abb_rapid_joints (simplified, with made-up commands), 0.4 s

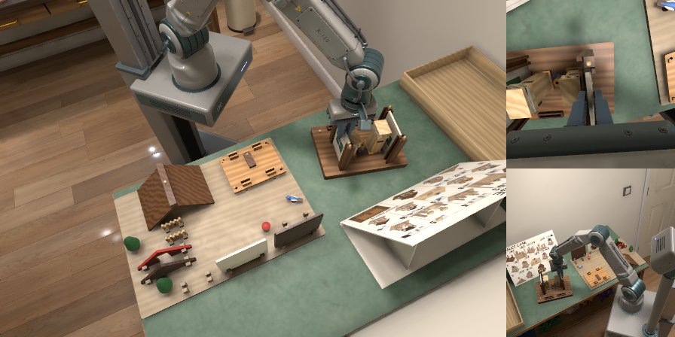R joints 23 34 19 100 -14 48 -119, 576 -80 131, 0 0 -100, -85 -52 0, 12. Torso joints 555. Base. Camera 583 -628 841, -24 43 -87, 92 39 -6
MoveAbsJ [22.6,34.2,18.7,99.6,-14.2,48.5,-118.9], v10, fine, tool0;
g_MoveTo 11.9;
Set_torso [555.3];
Set_base [0.0,0.0,0.0];

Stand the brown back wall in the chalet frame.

MoveAbsJ [26.9,30.8,17.2,95.8,-10.8,55.0,-117.0], v200, fine, tool0;
